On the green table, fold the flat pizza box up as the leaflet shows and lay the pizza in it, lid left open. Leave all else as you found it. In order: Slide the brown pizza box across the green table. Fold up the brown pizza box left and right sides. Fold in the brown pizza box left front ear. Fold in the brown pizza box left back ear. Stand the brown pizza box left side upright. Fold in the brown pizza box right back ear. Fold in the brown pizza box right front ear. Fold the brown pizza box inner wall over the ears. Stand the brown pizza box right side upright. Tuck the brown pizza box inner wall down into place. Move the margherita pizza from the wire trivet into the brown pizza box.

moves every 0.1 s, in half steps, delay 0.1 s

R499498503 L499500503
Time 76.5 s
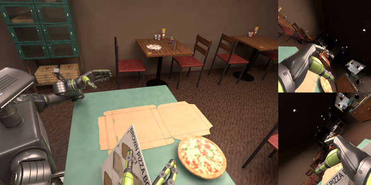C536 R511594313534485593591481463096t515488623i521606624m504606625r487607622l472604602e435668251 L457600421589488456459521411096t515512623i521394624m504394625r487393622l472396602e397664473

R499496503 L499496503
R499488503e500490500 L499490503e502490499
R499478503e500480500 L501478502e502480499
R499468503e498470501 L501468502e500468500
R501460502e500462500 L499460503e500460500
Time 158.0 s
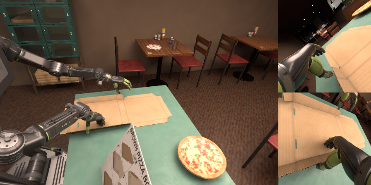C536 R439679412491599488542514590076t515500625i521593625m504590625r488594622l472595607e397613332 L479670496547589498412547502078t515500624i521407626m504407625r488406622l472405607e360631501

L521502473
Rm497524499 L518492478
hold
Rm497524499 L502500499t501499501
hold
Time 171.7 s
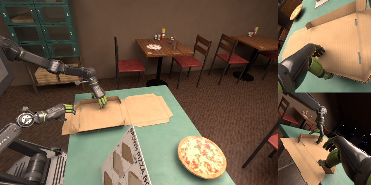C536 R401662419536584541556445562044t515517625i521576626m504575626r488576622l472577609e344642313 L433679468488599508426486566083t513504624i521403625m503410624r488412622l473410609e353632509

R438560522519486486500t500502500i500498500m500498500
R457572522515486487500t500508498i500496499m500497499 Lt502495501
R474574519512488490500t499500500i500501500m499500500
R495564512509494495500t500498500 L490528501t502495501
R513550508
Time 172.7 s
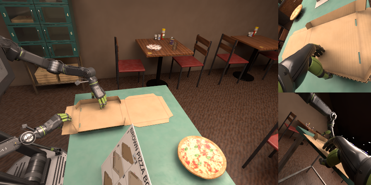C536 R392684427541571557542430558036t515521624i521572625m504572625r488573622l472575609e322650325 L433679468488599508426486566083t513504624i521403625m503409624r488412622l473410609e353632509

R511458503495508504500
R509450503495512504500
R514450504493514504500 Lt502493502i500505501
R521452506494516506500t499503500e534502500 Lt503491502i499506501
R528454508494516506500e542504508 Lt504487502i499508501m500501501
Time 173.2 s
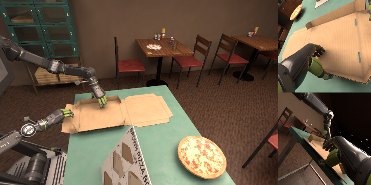C536 R396675428542575551548434557039t516518624i521572625m504572625r488573622l472575609e328650324 L432679468488599508426486566086t511507623i521402625m504408624r488412622l473410609e353632509

R534458508494514506500t499506500e543508518
R539460511494514506500t500510499e544512526
R542464514494514506500t501514499e546512532
R547472515494512506500t501515499
R547480517495510506500t501513499 Lt502492501i501506501
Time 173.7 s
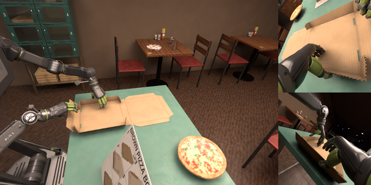C536 R405665429544581540560441554042t514516625i521572625m504572625r488573622l472575609e339652328 L433679468488599508426486566080t513501624i520405625m503407624r488412622l473410609e353632509

R547486515497508503500t502512498 Lt501494501i501505501
R540490513 Lt501496501i501504501m501501501
R537494510500502500500 Lt501498501i501503501
R534500508t501506499 Lt501499501m501500501
R532504509t500505499 Lt501498500
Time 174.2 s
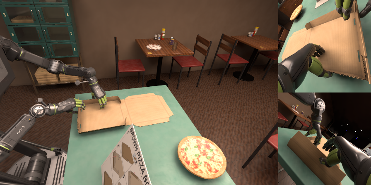C536 R415661432544583535565444552033t516524624i521572625m504572625r488573622l472575609e349653335 L433679468488599508426486566079t514500624i521405625m503407624r488412622l473410609e353632509

R532514509 Lt501494501i500505501m501502501
R532522507 Lt502489501i500508501m501503501
R525530505t498509499 Lt502488501m501504501
R514532504 Lt502490501
R499530498 Lt502492501i500507501m501503501
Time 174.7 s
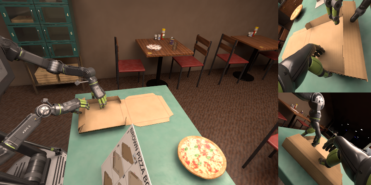C536 R420663434543583535565444551034t517523624i521572625m504572625r488573622l472575609e352653337 L433679468488599508426486566078t513499625i521404625m503407624r488412622l473410609e353632509

R490522495t498501500 Lt502494501
R492518496t498496501 Lt502495501i500506501
Rt499491502 Lt502496501m501502501
Rt499488503
Rt499485503 Lt501493501
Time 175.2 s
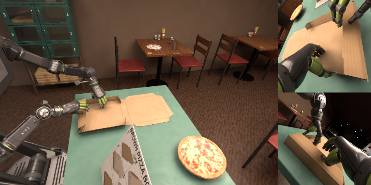C536 R419666433544582536564443551023t515534622i521572625m504572625r488573622l472575609e349654337 L433679468488599507426486566079t514500625i521405625m503407624r488412622l473410609e353632509

Rt499482503 Lt501495500i500507501m501503501
Rt500480503 Lt503486500
Rt500478503
Rt500477503
R499516498t500476503
Rt500476503
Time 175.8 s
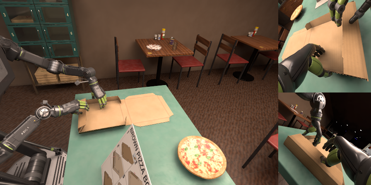C536 R419665434545582536564443551028t515529623i521572625m504572625r488573622l472575609e349654337 L433679468488599507426486566076t514497624i521404625m504407624r488412622l473410609e353632509

Rt500475502
Rt500475501
Rt500475501
Rt500475501
Rt500475501
Rt500474501
hold
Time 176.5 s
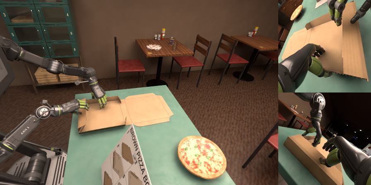C536 R419664434545582536564443551034t515523624i521572625m504572625r488573622l472575609e349654337 L433679468488599507426486566076t514497624i521404625m504407624r488412622l473410609e353632509

Rt500475500
L490526501t502492501i500506501m501503501
L489518505t501497500i500502500m500501500
Rt500475499 L489508512t500501500i500499500m500499500r500499500l500499500
L488496514
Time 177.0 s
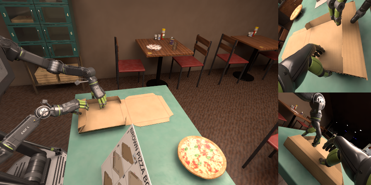C536 R419664434545582536564443551036t515521625i521572625m504572625r488573622l472575609e349654337 L432678469487599508426485566077t514495625i521403625m504404624r488412622l473410609e353632509

L488478516
L487448511i500501500e503478522
Rt499477499 L485428505t500502500i500504500m500501501r500495500l500495498
L488448502t501502500
Rt499479500 Lt501502500l499495498
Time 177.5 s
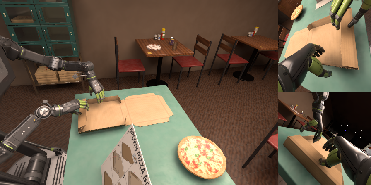C536 R419664434544582536564443551037t515520624i521572625m504572625r488573622l472575609e349654337 L428668471485598510427482566078t514498624i521406625m504406625r488408622l473409609e353628514

hold
Rt500480501
Rt500481500
hold
Rt500482500 Lm500501500
Rt500483501
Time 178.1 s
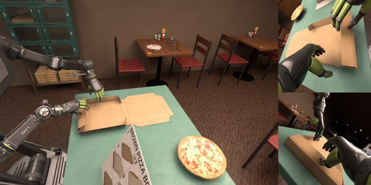C536 R419665434544582536564443551036t516521623i521572625m504572625r488573622l472575609e349654337 L428667472484598510427481566078t515499625i521407625m504406625r488406622l473408608e353627514

Rt500484501
Rt500484502 Lt500499500i500502500m500501500l500501500
L492494494498494492500t500489500i500513500m500512500r500511500l500513501
Rt499484502 L481490487492484482500
L472486484490476476500t500489500i500512500m500512500r500511500l499510500
Rt499485501 L469484482488476474500t500490500i500510500m500511500r500512500l499502499
L469486480488476474500t500490500i500505500m500505500r500506500l500504500
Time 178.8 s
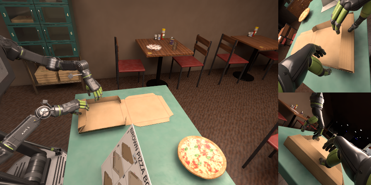C536 R419665434544582536564443551035t515522623i521572625m504572625r488573622l472575609e349654337 L425665469494600505419493558054t515489625i521420625m504419625r488417622l473421609e346631517

Rt500485502 L469488480490476474500t500497500i500504500m500505500r500506499
L469488480490476474500t500497500
L469486480488476474500t500497500i500503500
L469488480488476474500t501489498i500506499m500503499r500501500
L469488480490476474500t500496499i500502500m500501500
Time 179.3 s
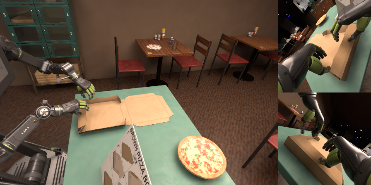C536 R419665434544582536564443551034t515523624i521572625m504572625r488573622l472575609e349654337 L418662464519598496409519538038t515480625i521427625m504427625r488426621l473425609e328639519

Rt499484501 L469492480488476474500t500502500i500498500
L471498480488476474500
Rt499483501 L474506477486476475500m500499500
L477514474482478476500
L481528474481478479500
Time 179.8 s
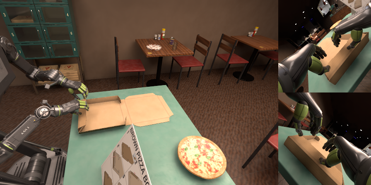C536 R419665434544582536564443551034t515523624i521572625m504572625r488573622l472575609e349654337 L410660458543590491411544514036t515478624i521427625m504428625r488427621l473425609e309650508

L484542476481480479500
L491548484486486483500
L498548492495494489500
Rt499482501 L501540497500498494500
L497530499
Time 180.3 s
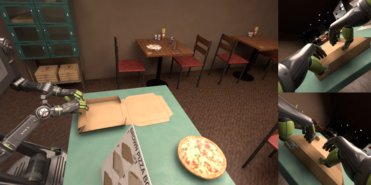C536 R419665434544582536564443551034t515523624i521572625m504572625r488573622l472575609e349654337 L407670453559580487419559494037t515479624i521427625m504427625r488427621l473425609e290656488

L496520499500500500500
L497512499m501503500
Lm501505499
Lm501506499
Rt498481500i500503500m500503500r500502500l500502500 Lm500507499
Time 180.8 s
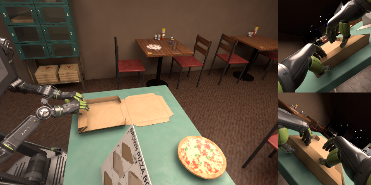C536 R419666434544582536564443551035t516522624i521572625m504572625r488573622l472575609e349654337 L406673453561578487421561495039t515479624i521427625m504423626r488426621l473425609e287656485

R498506494t499467498i500514500m500514500r500513500l500513500 Lm500508499r500502500
R499490490498498501500t499457495i500520501m500518501r500515501l500519498 Lm500508499
R500478487498496501500t499457493i500516500m500516500r500515500 Lm500509498
R502474487498496501500t499469492r500510499
R516472484495490506500t500507501 Lm500509498r500500501
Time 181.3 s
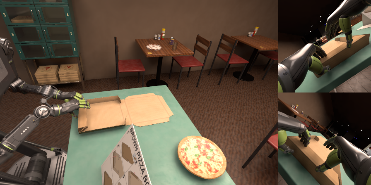C536 R419663432543583536564444552091t515485622i521591626m504590626r488588623l472594608e351653334 L407673453561578487421561495038t515479624i521427625m504425626r488427621l473425609e287656485

R535486477487482512500t500519505
R548496472480478517500t500516503 Lm501509498
R553498469478478517500 Lm501510498r500500499
R551498469479476519500t500504500
R549498470479476519500
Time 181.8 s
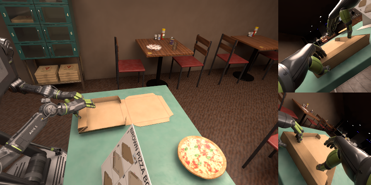C536 R428660426529591530560458568079t515499624i521593625m504593625r488594621l472595607e371639325 L407673453561578487421561495037t515479624i521427625m504426625r488427622l473425609e287656485

R549498468479478519500
R547498469479478519500 Lm500509498
R545502469481478519500
R545508469478478517500
R538526475478482517500
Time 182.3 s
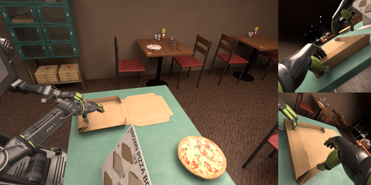C536 R440660417508599515549483586078t515500624i521593625m504593625r488594621l472595607e388620323 L407673453561578487421561495037t515479624i521427625m504427625r488427621l473425609e287656485

R530550482479488515500 Lm500510498
R521568493480492510500
R511570503480496508500
R503554516480500508500
R496534526478500509500
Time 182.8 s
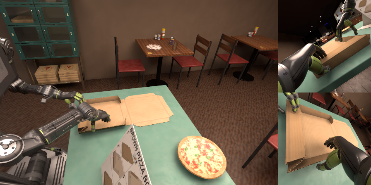C536 R448674412494600496540506592078t515500624i521593625m504593625r488594621l472595607e395619334 L407673453561578487421561495037t515479624i521427625m504427625r488427621l473425609e287656485

R492522528483500505500e518496545
R490524520t501502501e508500525
R488528510t501504501m500503501 Lm501507498
Rt502505501m500505501
Rt503507501i501504500m500506501 Lm501506498
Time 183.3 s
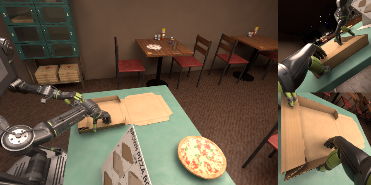C536 R447679416491599487540516590078t513496624i520590625m504589625r488594621l472595607e398618342 L406673453561578487421561495036t515479624i521427625m504429625r488427621l473425609e287656485

Ri501505500m501507501
Rt504507501m501508501
Rt504507501i502506500m501509501 Lm500505499
R489526504i502507500m501510501 Lm500504499
Rt503507502
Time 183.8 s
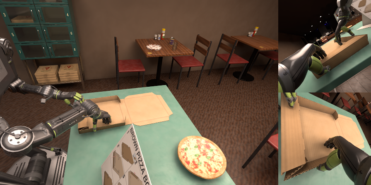C536 R447679416492599487540515590076t514499624i520590626m504589625r488594621l472595607e398619342 L406673453561578487421561495036t515479624i521427625m505430625r488427621l473425609e287656485

Rt503506502i502508500m501511501 Lm500503499
Ri502508499
Rt503507500
Rt504516500 Lm500503500
Ri502506499
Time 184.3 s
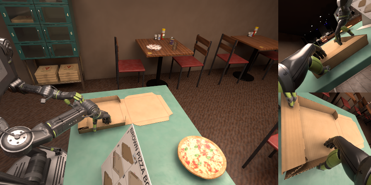C536 R447679416492599487540515590077t514500625i521593626m504591625r488594621l472595607e398619342 L406673453561578487421561495036t515479624i521427625m504429625r488427621l473425609e287656485

Lm500502500
hold
hold
Rt503508500
Lm500502500
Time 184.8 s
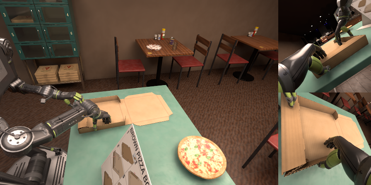C536 R447679416492599487541515590068t517510625i522595625m504591625r488594621l472595607e398619342 L406673453561578487421561495036t515479624i521427625m504429625r488427621l473425609e287656485

hold
Lm500501500
hold
hold
L501504504498498492500m500501501
L499502503499496484500
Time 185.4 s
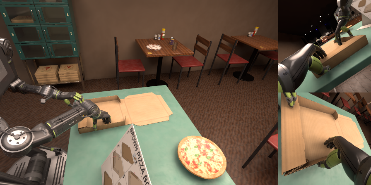C536 R447679416492599488540515590067t517511625i522595625m504591625r488594621l472595607e398619341 L406673453562578487421562494036t515479624i521427625m504428625r488427621l473425609e287656485

L494502502498494480500
L494502502498494480500m500501500
hold
hold
L504504505500500500500
